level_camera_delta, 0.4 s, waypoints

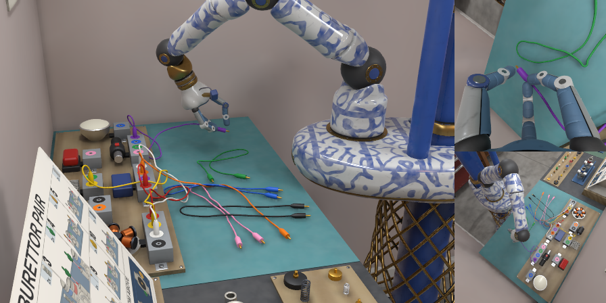R -34 581 1474, 46 88 9, -86 47 -20, 19, tips 0 -37 148, 8 -2 139, -7 -1 139. Base. Camera 1476, 0 41 91, 100 -1 0

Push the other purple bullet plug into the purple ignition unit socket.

R447452412486499555498t500510498i482498488m518497488 B500500500
